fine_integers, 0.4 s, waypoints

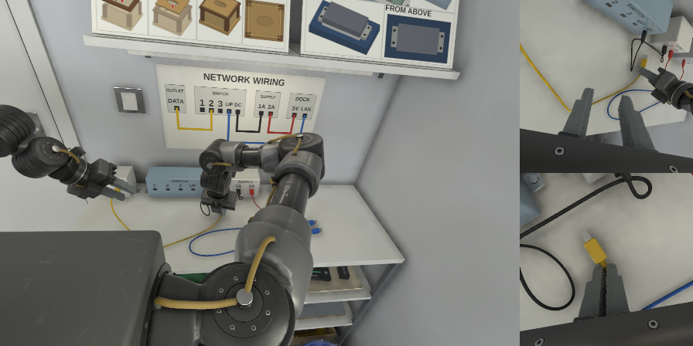R 592 -239 27, 33 -9 -94, -27 -96 0, 3. L 516 32 174, 34 -55 -76, 1 -81 59, 31. Base. Camera -46 -238 654, 81 -15 -57, -11 -99 11
59241,-23883,2738,30210,-4084,5288,343,51592,3202,17433,24768,1583,4324,3100,0,0,0

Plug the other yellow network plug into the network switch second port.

54672,-19626,7998,34120,-3800,5897,38,52249,-4612,18482,24478,1859,4937,3100,-1,-1,1
